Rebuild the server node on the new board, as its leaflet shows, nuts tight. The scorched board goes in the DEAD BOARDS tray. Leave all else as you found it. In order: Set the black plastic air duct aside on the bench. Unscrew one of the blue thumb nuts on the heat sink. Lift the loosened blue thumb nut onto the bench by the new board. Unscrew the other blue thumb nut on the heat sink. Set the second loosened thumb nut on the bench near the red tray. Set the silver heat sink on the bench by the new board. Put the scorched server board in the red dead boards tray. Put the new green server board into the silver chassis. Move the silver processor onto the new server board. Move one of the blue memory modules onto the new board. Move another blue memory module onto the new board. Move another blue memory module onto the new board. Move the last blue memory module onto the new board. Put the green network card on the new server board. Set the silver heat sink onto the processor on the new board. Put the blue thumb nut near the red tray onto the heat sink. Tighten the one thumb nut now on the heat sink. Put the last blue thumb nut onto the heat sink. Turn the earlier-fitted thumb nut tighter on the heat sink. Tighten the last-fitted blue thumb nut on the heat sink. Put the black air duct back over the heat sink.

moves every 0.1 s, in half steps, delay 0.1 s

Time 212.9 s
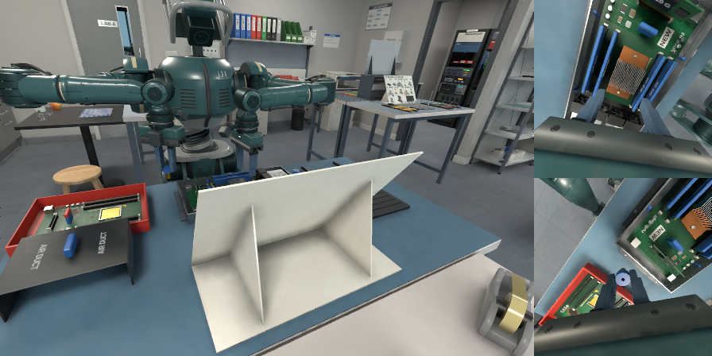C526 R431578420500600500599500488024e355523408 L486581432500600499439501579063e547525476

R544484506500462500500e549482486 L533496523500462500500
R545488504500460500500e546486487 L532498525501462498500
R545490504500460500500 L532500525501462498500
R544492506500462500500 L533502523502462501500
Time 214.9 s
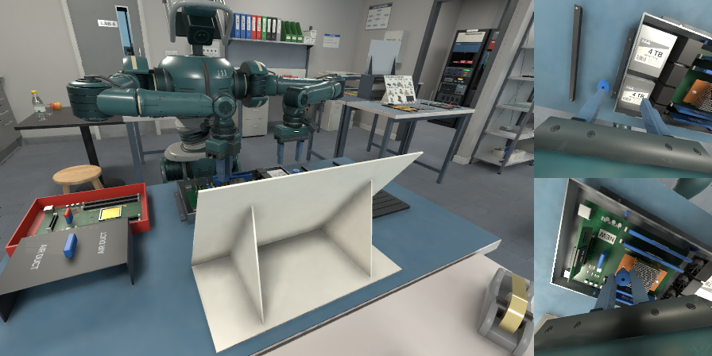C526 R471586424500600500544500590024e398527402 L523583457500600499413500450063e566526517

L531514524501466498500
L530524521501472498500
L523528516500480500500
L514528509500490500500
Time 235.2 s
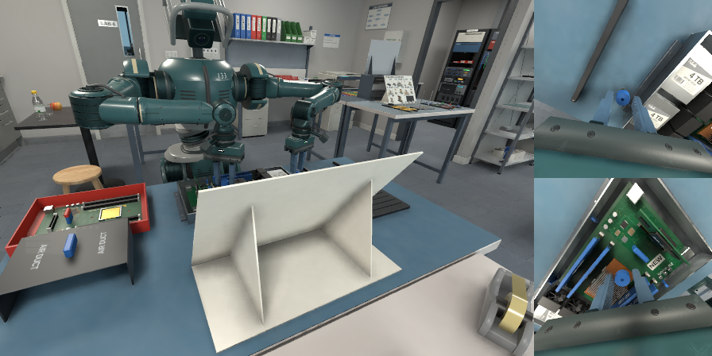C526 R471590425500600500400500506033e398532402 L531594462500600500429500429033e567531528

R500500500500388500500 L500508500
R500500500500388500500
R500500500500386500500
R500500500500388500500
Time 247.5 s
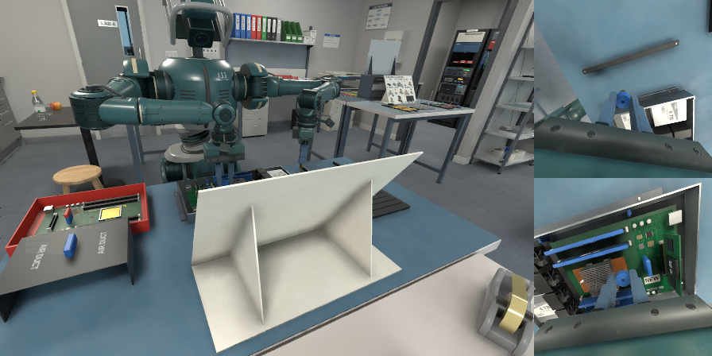C526 R471590424500600500408500460024e398532402 L535584464501600499492499400023e567528533

R500500500500486500500
hold
hold
hold
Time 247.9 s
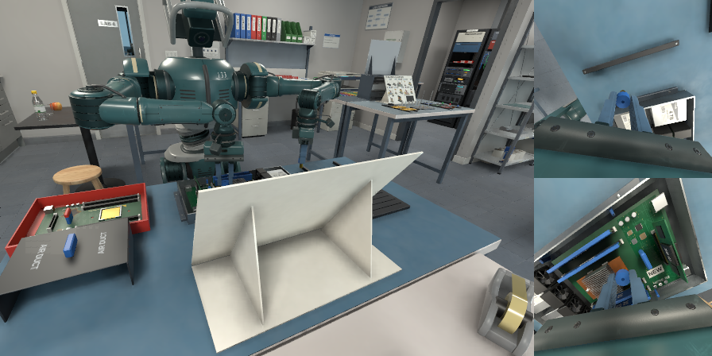C526 R471590425500600500401500485023e398532402 L535584464501600499492499400023e567528533

hold
R501500498500500500511
hold
hold
hold
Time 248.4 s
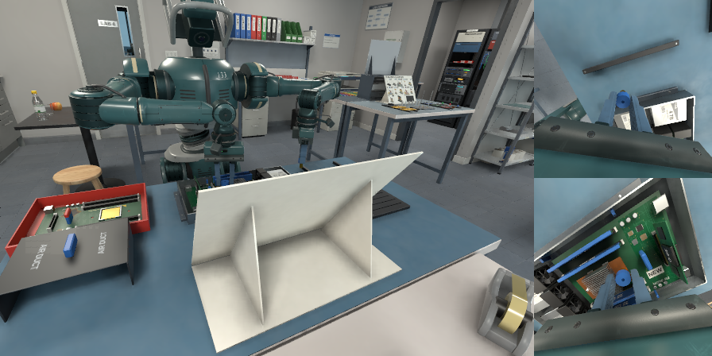C526 R471590425500600500401500484029e398532402 L535584464501600499492499400023e567528533

R500498500 L498498499
R500488500 L490496493
R500474500 L478494485
R495462496 L462490473
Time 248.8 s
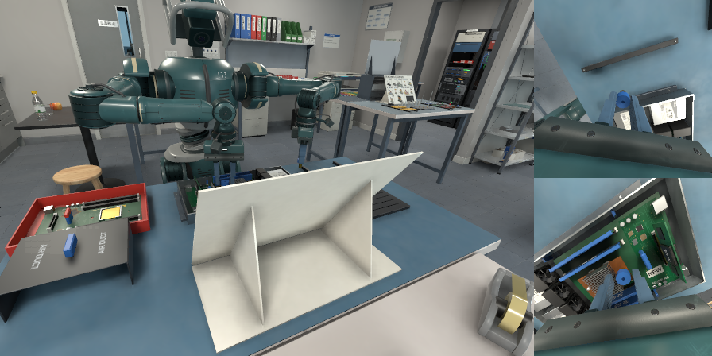C526 R471588424500600500401500484033e398532402 L533584463501600499492499400023e567527532

R490454488500498500500 L447486459
R476458471 L431482446
R462466450500496500500 L419480438
R447474430500492500500 L412478435e473482387
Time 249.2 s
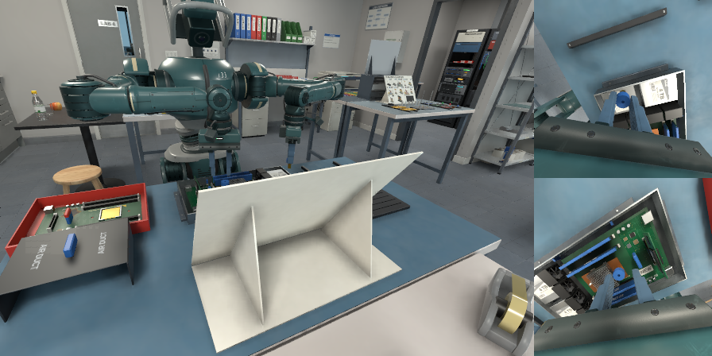C526 R468579420500600500402500483033e395527402 L521581454501600499492499400023e566526517

R438484417500490500500 L412478435e464474391
R435488410500490500500 L413480436e457480397
R435490410500490500500 L415484437
R432492411499490502500 L426498446500500500500
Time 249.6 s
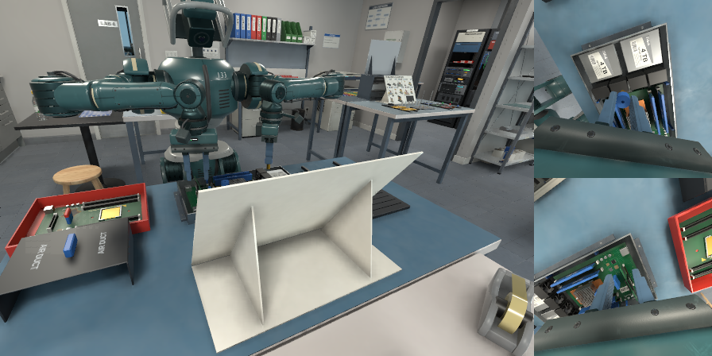C526 R454576402501600500403501476033e380526402 L501576440500600499492499400023e559522493

R432494411499490502500 L440512458
R435492410500490500500 L464528474
R434492412500490500500 L484538488
R434494412499490502500 L495540496
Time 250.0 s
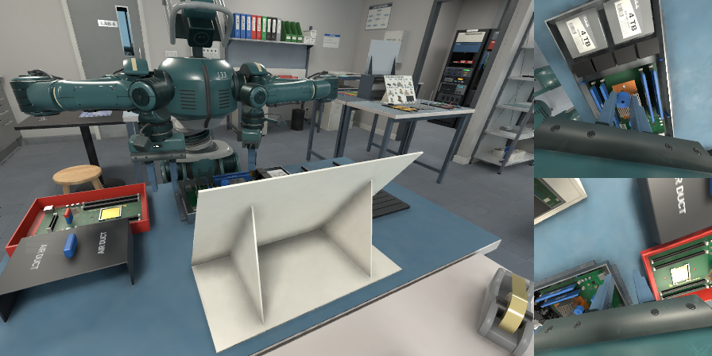C526 R440574383501600500405501468033e368526404 L490580432501600499492499400023e550522479

R434494412499490502500 L498532499
R434492412500490500500 L500518500
R434492412498490499500
R436496413498490499500
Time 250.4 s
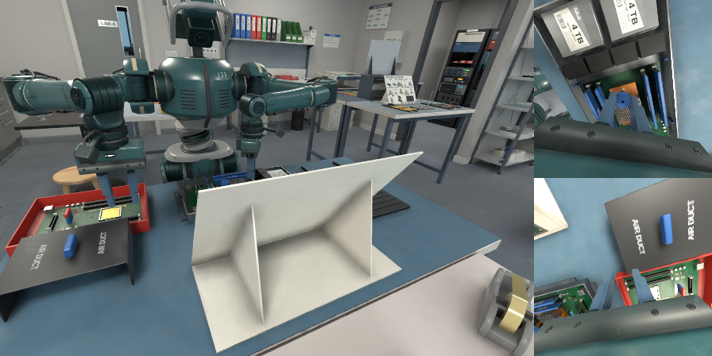C526 R425573364500600501408501461033e363526405 L490585432500600499492499400023e549526478

R438502417499490502500
R449514431
R461526448497496501500
R477530469 L500500500
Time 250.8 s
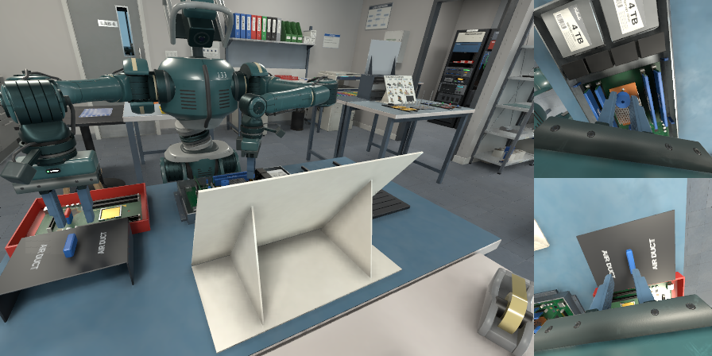C526 R413574347500600501410500456033e364526405 L490585432500600499492499400023e549526478

R491528487
R499518497500500500500
hold
hold
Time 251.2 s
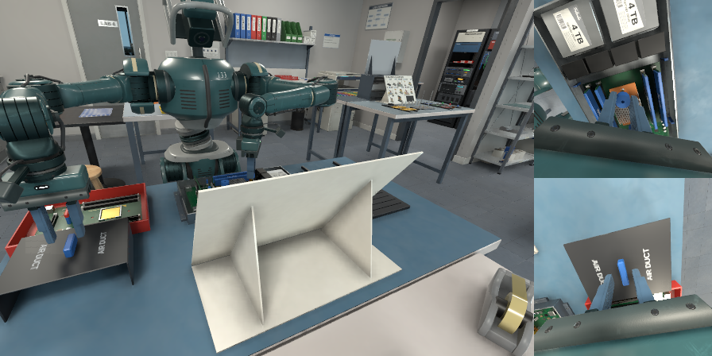C526 R411579344500600500410500455033e365528404 L490585432500600499492499400023e549526478

R500500500
L500502500
L502506501
L502508501
L500510500498500499500
L500512500
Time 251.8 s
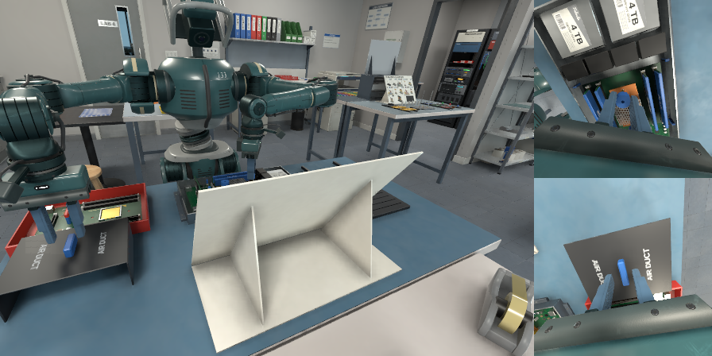C526 R411579344500600500410500455033e365528404 L490586432500600499492499400023e549527478

L500512500
hold
hold
hold
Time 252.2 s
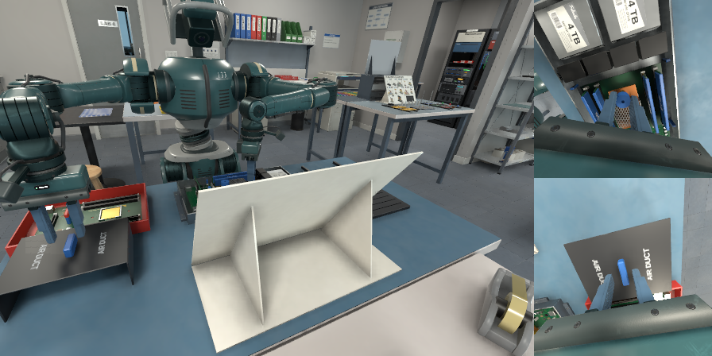C526 R411579344500600500410500456033e365528404 L490588432501600498492498400023e549527478

R500502500500500500497 L500504500502544501500
L500504500502590501500
L499504502500608500500e500500500
L499504502500608500500
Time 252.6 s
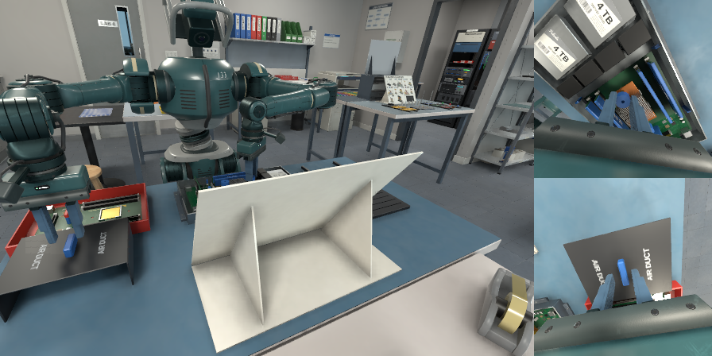C526 R411579344500600500410500456030e365529404 L490588432500600499452499412023e549528478

L499504502501610498500
R500500500 L499504502500610500500
L499504502500610500500
L501504503501612498500e500498500
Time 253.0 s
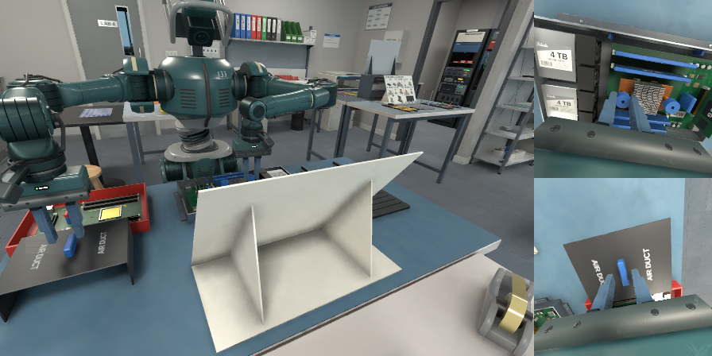C526 R411579344500600500410500456030e365528404 L490588431500600498403500474023e549527478

L501504503501612498500
L501504503501612498500
L501504503501608498500
L502504501501608498500
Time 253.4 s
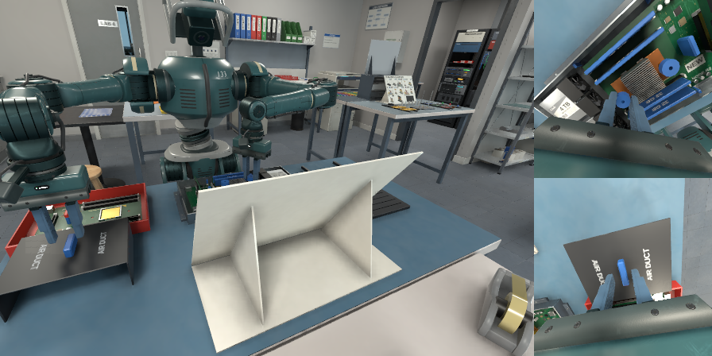C526 R411579344500600500410500456030e365528404 L490588432500600498415501553023e549527478

L502504501501612498500e500498500
L502504501501610498500
L502504501501610498500
L502504501501610498500
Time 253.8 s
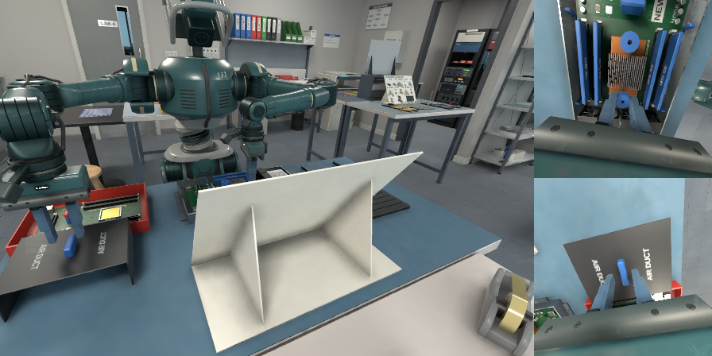C526 R411579344500600500410500456030e365528404 L490588432500600498480501598023e549527478

L502504501501610498500e500494500
Re500494500 L502504501501610498500
L502504501499610497500
L503504499499612497500
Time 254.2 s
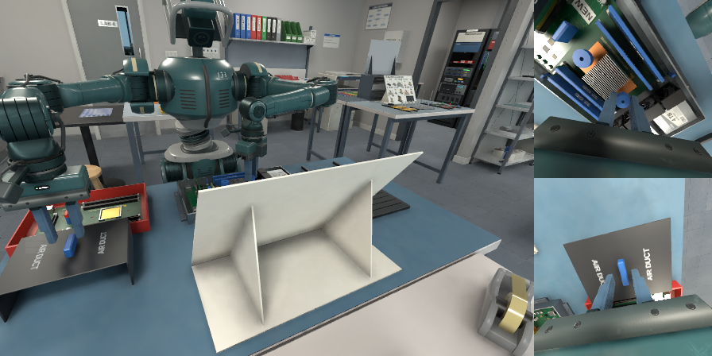C526 R411579344500600500410500455030e365528404 L490588432500600499548501588023e549526478

L503504499501610498500
L503504499500608500500
L503504499500610500500
L501504498501610498500
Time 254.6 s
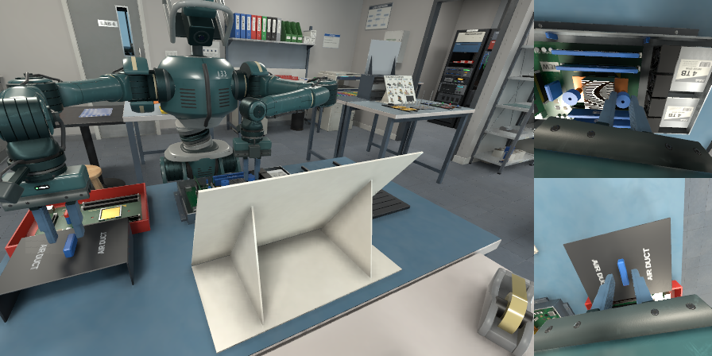C526 R411579344500600500410500456030e365528404 L490588432500600498599500514023e549526478

L501504498501608498500
L501504498501602498500
L500504500501564498500
hold
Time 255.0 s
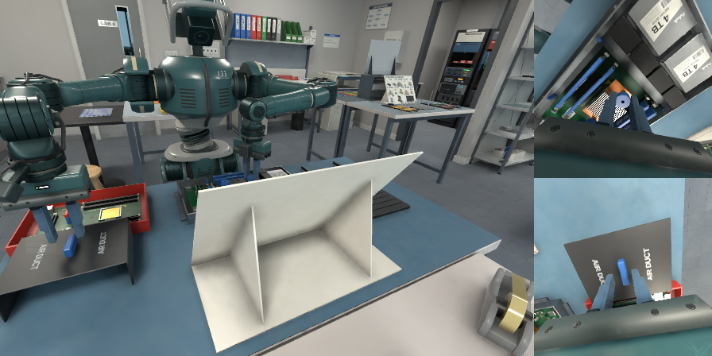C526 R411579344500600500410500455030e365528404 L490588432500600499582499443023e549527478

L500504500500504500500
hold
hold
L500500500
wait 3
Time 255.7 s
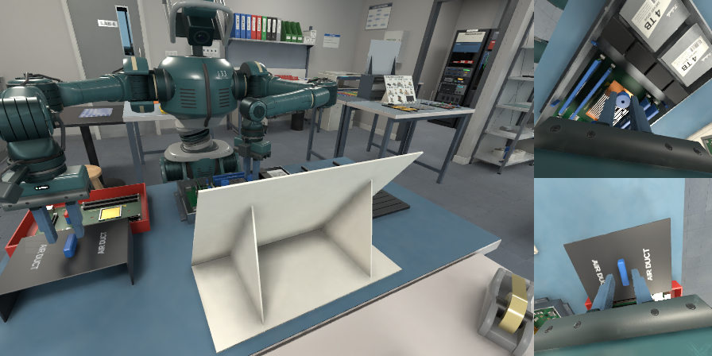C526 R411579344500600500410500456030e365528404 L490588432500600499579499439023e549527478

L500500500500500500511
hold
hold
hold
L500500500500496500500
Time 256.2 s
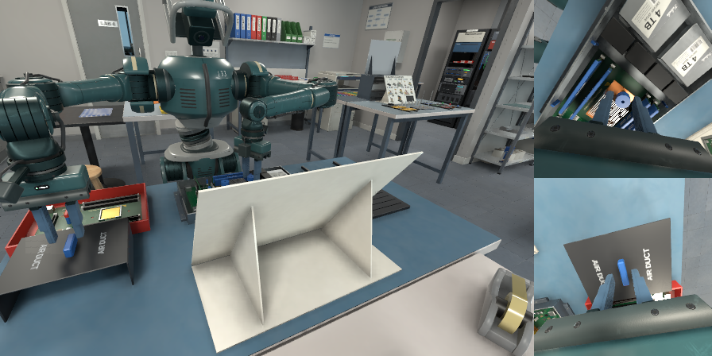C526 R411579344500600500410500456030e365528404 L490588432500600499579499439034e549527478

L500502500500462500500
L500502500500418500500
L500502500500394500500
L500502500500388500500
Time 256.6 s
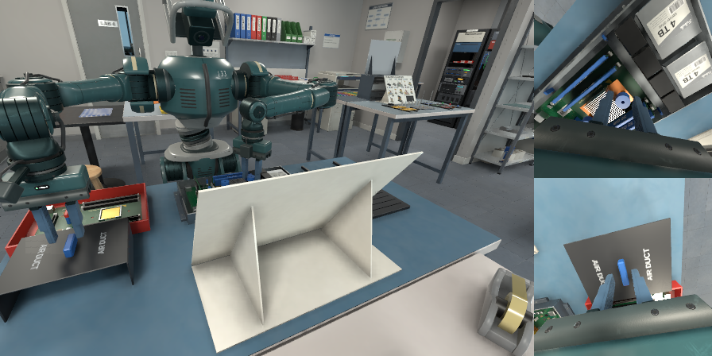C526 R411579344500600500410500456030e365528404 L490588432500600499594499465034e549527478

L500500500500388500500
L500500500500388500500
L500500500500388500500e500498500
L498500499500386500500
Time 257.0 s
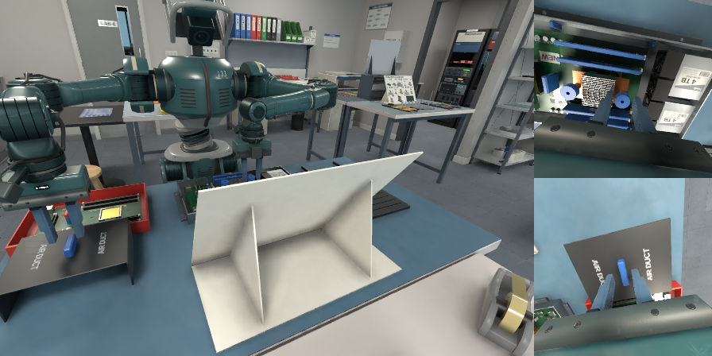C526 R411579344500600500410500456030e365528404 L490588432501600499589500546034e549528478

L498500499500386500500
L500502500500388500500
L502500501500390500500e502500501
L500500500498388499500
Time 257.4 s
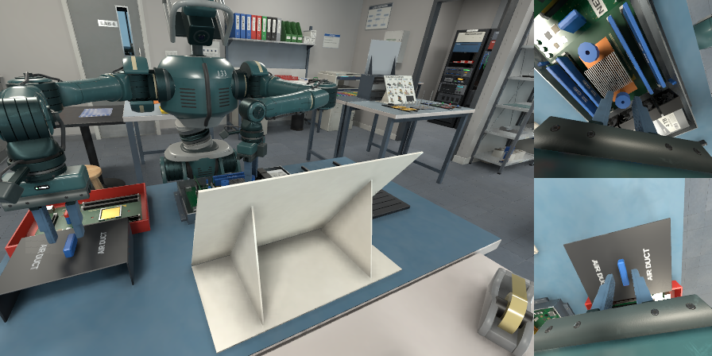C526 R411579344500600500410500456030e365527404 L490589432501600499525501597034e549529478

L500500500498388499500
L500500500499388502500
L500500500499386502500e502498501
L500500500500388500500
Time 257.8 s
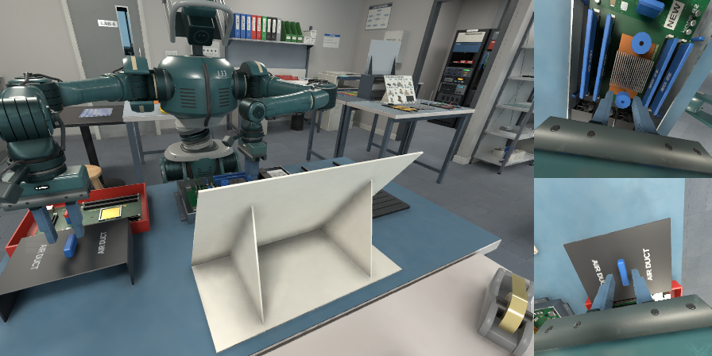C526 R411579344500600500410500456030e365527404 L490589432501600499444501583034e549529478

L500500500500388500500
L500500500500388500500
L500500500500388500500
L500500500500388500500
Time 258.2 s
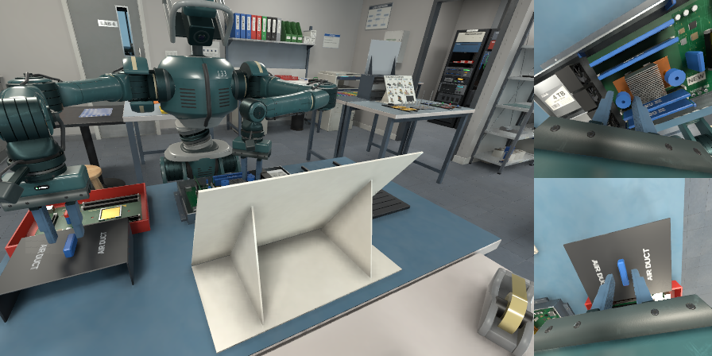C526 R411579344500600500410500456030e365528404 L490589432500600499401501515034e549529478

L500500500500388500500e499494497
L500500500500388500500
L500500500500390500500
L500500500500388500500
